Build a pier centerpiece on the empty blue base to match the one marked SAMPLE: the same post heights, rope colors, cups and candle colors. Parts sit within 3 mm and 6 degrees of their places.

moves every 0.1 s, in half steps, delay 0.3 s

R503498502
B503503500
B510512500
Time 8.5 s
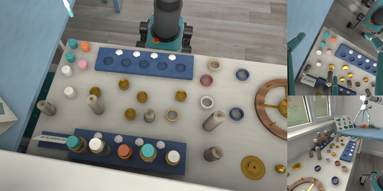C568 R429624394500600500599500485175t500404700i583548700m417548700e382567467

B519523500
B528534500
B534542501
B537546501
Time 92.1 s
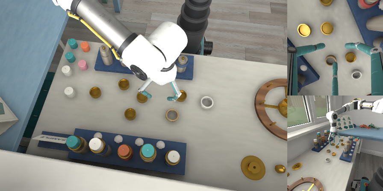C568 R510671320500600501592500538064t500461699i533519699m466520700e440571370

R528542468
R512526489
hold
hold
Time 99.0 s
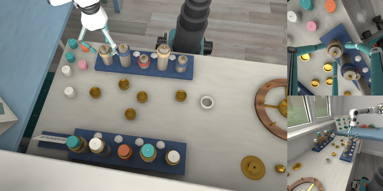C568 R456664368500600500595500531063t500462699i533519699m467519699e411585445

R537506412t500501500i499499500m501499500e500456396
R545534396500496500500t500504500i496498500m504498500e508450372
R549546386t500499501i501501501m499501501e520458365
R551550383500496500500e527468361
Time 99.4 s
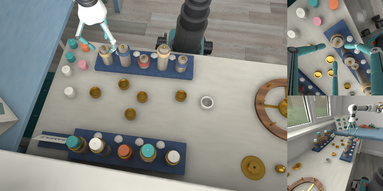C568 R458655362500600500595500532058t500464699i530517699m470518699e411582439

R551552383t500498500
R551554383498496499500
R552554381497496501500
R552554381497496501500
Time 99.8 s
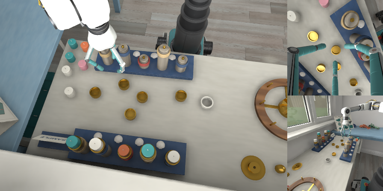C568 R466662344500600501594500534059t500464700i531518700m469518700e414574417

R551554383497496501500
R550556389498496499500
R544558402e557528411
R531552432e542526439
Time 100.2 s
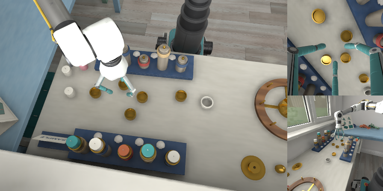C568 R474672324500600501593500536059t500463699i531518700m469518700e422573395

R518542464496498500500e523522467
R509526487e511512486
R504512498e502508497
hold
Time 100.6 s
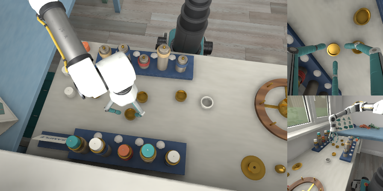C568 R480681309500600501593499538059t500463699i531518700m469518700e432577378

hold
hold
hold
hold
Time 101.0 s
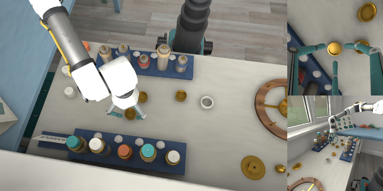C568 R481684308500600500592500538059t500463699i531518700m469518700e433578377

R501516503
R499532502t500503500i497498500m502498500
R499540502502500501500t500505500i496497500m504497500
R502532501t500507500i494496500m506496500
R502518501
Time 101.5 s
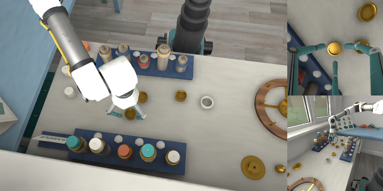C568 R481684308500600500592500538059t500463699i531518700m469518700e433578377

Rt500505500i495498500m505498500
Rt500502499i497499499m503499499
Rt500506499i492496498m508495498
Rt500510497i487492496m514491496
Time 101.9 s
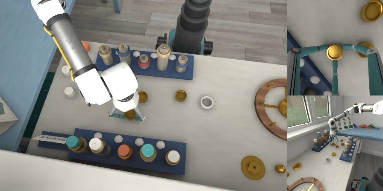C568 R480690308500600501592500538046t500471700i525514700m474515700e434581375

R503494502t500512497i485491495m516490495
R502482504
R505466508
R510444533
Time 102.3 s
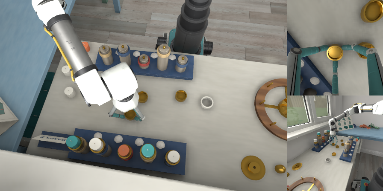C568 R480690308500600500592500538041t500473699i523513699m476514699e434582375

R519428562
R527424595
R532428618e456464569
R535438631e459468571
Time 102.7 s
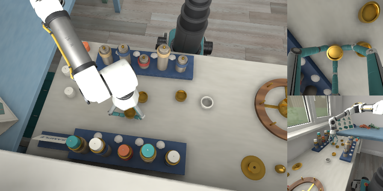C568 R481686310500600500592500538040t500473699i523513699m477514699e433580377

R536442637
R538442638
R538444638
R538452638
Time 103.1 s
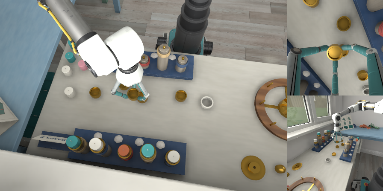C568 R485675326500600500592500538040t500473699i523513699m477514699e426574387

R536464632e473496561
R529488607e483498541
R522514573e490506522
R513526539
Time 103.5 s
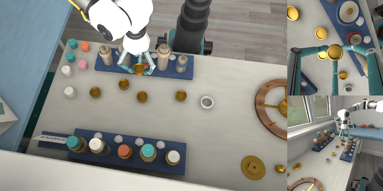C568 R490666348500600499592500538040t500473699i523513699m477514699e421571398

R507528519
hold
hold
hold
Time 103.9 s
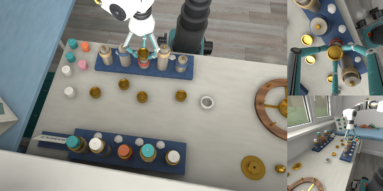C568 R494667363500600500592500538040t500473699i523513699m477514699e419571403

hold
R502500501
R503502499
R504506500
R504508500
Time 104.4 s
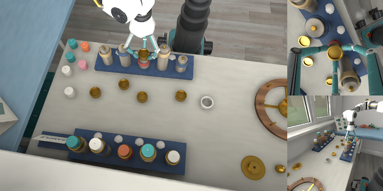C568 R494669363500600500592500538040t500473699i523513699m477514699e419572402

R504508500
R502508501
R502508501
R502508501
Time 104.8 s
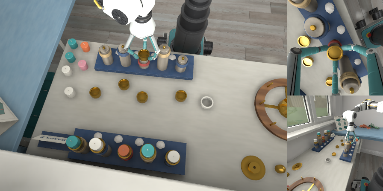C568 R494670363500600501592500538040t500473699i523513699m477514699e419572402

R502508501
hold
hold
hold
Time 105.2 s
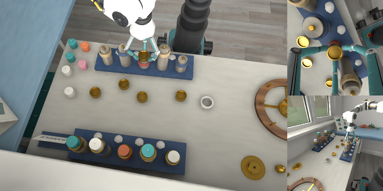C568 R494672363500600501592500538040t500473699i523513699m477514699e419573401

Rt500508498i489495497m511493497
R503500502500498500500t500503499i496498499m504498499
Rt500499500i501500500m499500500
R502500501500500500500t500499500i501500500m499501500
R502498501t500498500i501501500m499501500
R502494501t500498500i502501500m498501500
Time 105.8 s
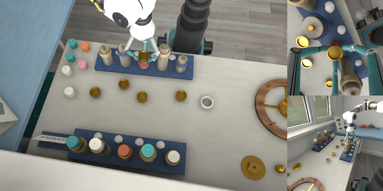C568 R494673363500600500592500539042t500473699i523513699m476514699e419573401

R503484502t500494500i506503500m495503500
R504468500t500494500i506504500m495503500
R506436499m496502500
R509406494
R519386486t500499501
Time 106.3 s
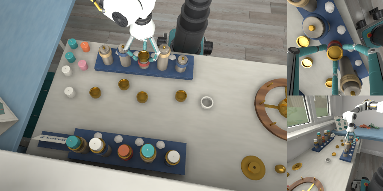C568 R494672363500600501592500538053t500467699i528516699m472517699e419573401

R532382473e518446483
R551400454e533438452
R566426438e547446426
R582462424e561458404
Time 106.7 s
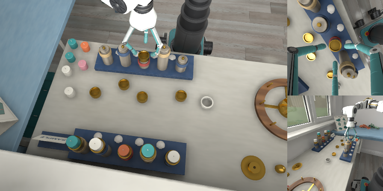C568 R496657362500600500592500538059t500464699i531518699m469518699e419570403

R591492413500502500500
R596522409
R596542409
R590564415
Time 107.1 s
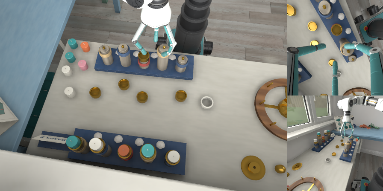C568 R506646351500600501592500538059t500464700i531518699m469518699e426560392

R583580422
R571598434
R558612447e561556435
R541622462
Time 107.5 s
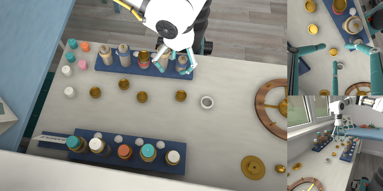C568 R521654337500600501593500538059t500464700i531518699m469518699e441559373

R527620477
R515598488
R508568495
R504536500
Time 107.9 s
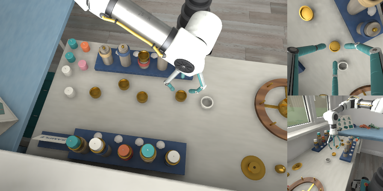C568 R530672328500600501593500538059t500464700i531518699m469518699e452568360

hold
hold
R502500501
hold
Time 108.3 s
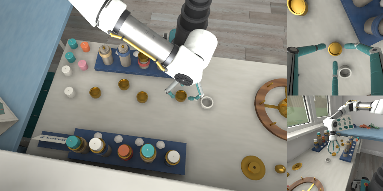C568 R531683327500600501593500538059t500464700i531518699m469518699e455575357

R502498501
R502508501
R502526501
R503538502499500502500t500505500i496498501m504498501
R503536502
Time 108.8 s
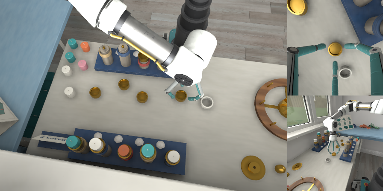C568 R531684327500600500593500538059t500464700i531518699m469518699e455576357

R502524501497498501500t500505500i492495500m508495500
R501514503t500505500i495497500m505497500
Rt500505500i495497500m505497500
R501500503500500500500t500502499i497498499m503498499
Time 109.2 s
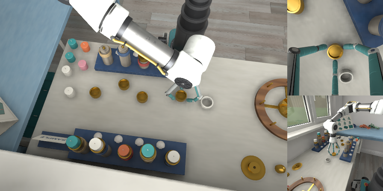C568 R531689327500600500593500538051t500468700i527516700m473516700e457578356

R502498501t500505498i492495497m510495497
R502496501t500510497i486492495m515492495
R502488501t500512497i484492495m516491495
R502476501
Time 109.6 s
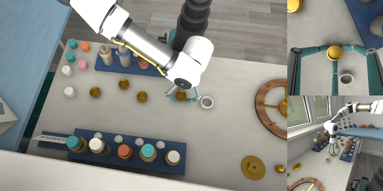C568 R531691327500600499592500538042t500472699i524513700m476513700e456579356

R502448504e493470507
R504414509500498500500e486450515
R504388524500496500500i486491496
R505378544
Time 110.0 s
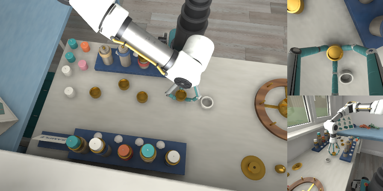C568 R531689327500600500592500538040t500473699i522513699m477513699e456579356

R505388567500494500500
R506406591
R507426611502494501500e478452531
R509444627502494501500
